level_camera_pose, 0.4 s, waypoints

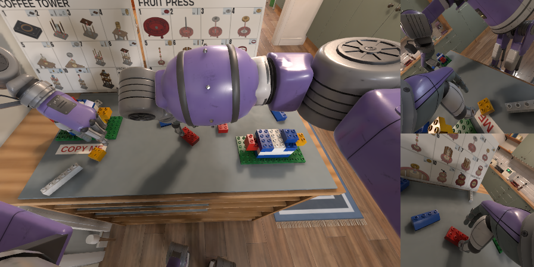R -34 366 281, 0 100 0, 68 0 73, 40, tips 15 19 124, 23 74 125, 6 75 125, -10 40 66. L -289 361 231, 2 100 1, -97 2 26, 25, tips 15 -19 124, 15 -75 125, 6 -44 74, -10 -40 66. Base. Head 15 55. Camera 435, 0 82 57, 100 0 0
R491592320500600500568500573040t500500500i500500500m500500500r500500500 L428590308502600501403502526025t500500500i500500500m500500500r500500500 B500500500 E500500

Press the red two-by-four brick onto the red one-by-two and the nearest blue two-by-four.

R491595320500600500568500573040 L423595305500600500405500533025m500500499
